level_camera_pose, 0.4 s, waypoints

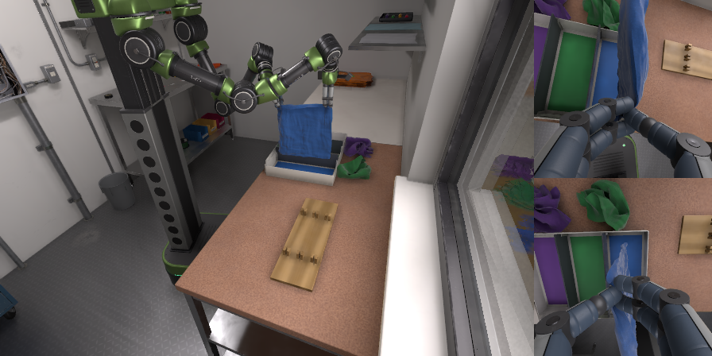R 226 418 1120, 1 100 0, -30 0 -95, 0, tips 0 -10 142, 12 -1 144, -12 -2 144. L 24 430 1194, 37 89 -26, -32 -14 -94, 0, tips 0 10 142, 12 2 145, -12 7 141. Base. Camera 768, -4 57 82, 100 6 0
R556605530501600500470500405000t500500500i500500500m500500500 L506608549537589474468486406000t500500500i500500500m500500500 B500500500

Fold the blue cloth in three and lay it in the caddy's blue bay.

R556606529500600500469500405000t500524486i500479487m500481487 L506609548532592478472487405000t500477487i500521486m500514491
